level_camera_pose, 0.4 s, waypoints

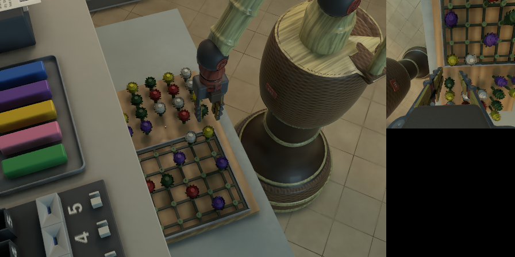R 73 1139 731, 0 100 -1, -94 0 -34, 42. Camera 1272, 2 86 51, 100 -2 0
R518785433500600499406500466042

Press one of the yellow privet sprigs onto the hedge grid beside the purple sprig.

R510789459500600500406500466042
